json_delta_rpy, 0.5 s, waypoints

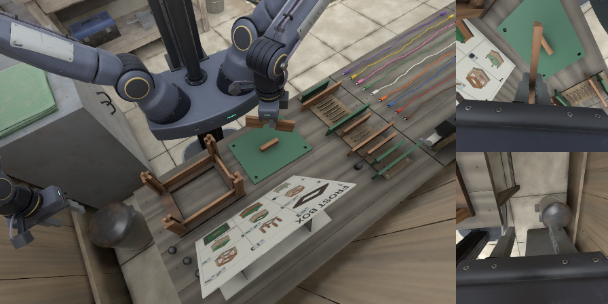R 341 -500 201, 0 0 -100, 17 -99 0, 56. L 332 133 239, 7 12 -99, -82 57 1, 8. Base. Camera 646 -93 777, -46 11 -88, 39 92 -9

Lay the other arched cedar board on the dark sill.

{"right": {"position": {"x": -0.1, "y": -0.6, "z": -0.2}}, "left": {"position": {"x": 26.7, "y": -201.1, "z": 26.9}, "rotation": {"roll": -0.5, "pitch": -0.1, "yaw": -20.4}, "grip": 0.00}, "base": {"forward": -0.2, "left": -0.1, "turn_left": 0.0}}
